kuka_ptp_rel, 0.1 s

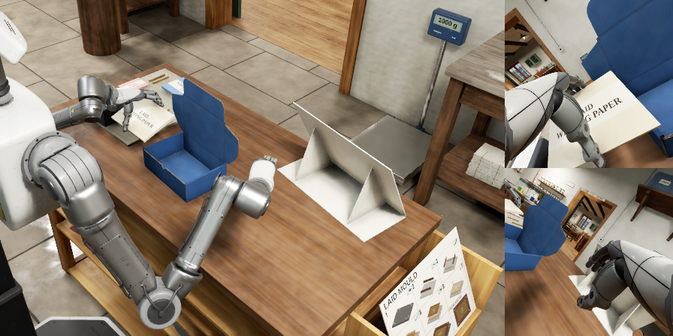R joints 5 27 22 129 63 -73 -19, 568 -363 191, 47 29 -84, 71 44 55, 64, tips 12 11 134, 25 91 136, 6 91 136, -12 91 131. L joints 16 34 -31 131 4 -78 49, 586 197 131, 31 -10 -95, -95 4 -31, 104, tips 7 27 125, 24 -124 126, 6 -124 127, -11 -124 125. Torso joints 795. Base. Camera -336 -1125 1189, 59 52 -63, 69 -73 5

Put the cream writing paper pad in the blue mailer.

L: PTP_REL {A1 0.84, A2 -2.46, A3 -2.31, A4 -0.85, A5 -3.31, A6 -0.62, A7 0.49}
